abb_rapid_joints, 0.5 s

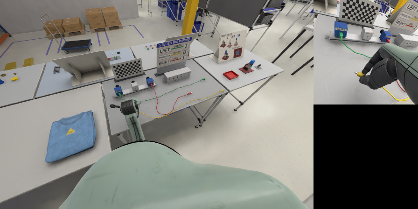R joints -1 6 129 -10 -99 33, 568 3 86, 10 21 -97, 84 -53 -3, 0, tips 20 45 149, 22 70 152, 8 55 75, -14 52 67. Torso joints 657. Base. Head -20 54. Camera 99 -25 748, 55 -20 -81, -35 -94 0
MoveAbsJ [-0.7,6.5,129.0,-9.5,-98.8,33.1], vmax, fine, tool0;
g_MoveTo 0.0;
Set_thumb [20.2,45.4,148.8];
Set_index [22.1,70.3,151.6];
Set_middle [8.4,54.6,75.1];
Set_ring [-13.5,51.7,67.3];
Set_torso [657.5];
Set_base [0.0,0.0,0.0];
Set_head [-20.2,54.0];

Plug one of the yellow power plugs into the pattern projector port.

MoveAbsJ [-3.9,13.1,121.7,-23.7,-102.4,49.2], vmax, fine, tool0;
Set_thumb [23.2,64.3,142.0];
Set_index [25.2,49.1,143.8];
Set_middle [8.4,54.1,75.7];
Set_ring [-13.5,50.9,67.9];
